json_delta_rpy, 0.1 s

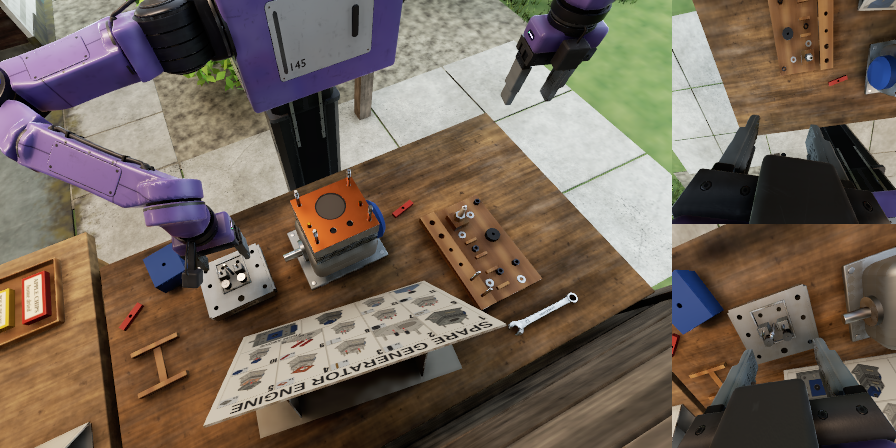R 353 -335 943, 0 0 -100, 14 99 0, 72. L 389 268 1126, 0 0 -100, -35 -94 0, 60. Base. Camera 673 -217 1539, -43 16 -89, 43 90 -4

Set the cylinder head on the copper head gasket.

{"right": {"position": {"x": -0.8, "y": -1.8, "z": -4.2}, "rotation": {"roll": 0.0, "pitch": 0.1, "yaw": 1.0}}}
